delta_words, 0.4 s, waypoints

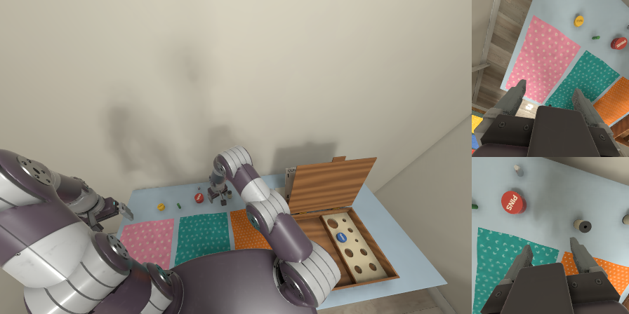R -103 813 457, -9 99 14, 83 0 56, 76. L -450 596 226, 0 100 1, 89 0 46, 94. Base. Camera 929, 0 72 69, 100 0 0

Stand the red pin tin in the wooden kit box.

R left 64 down 6 away 33 tipaway 1 ccw 2 tipleft 1 L right 0 B500500500
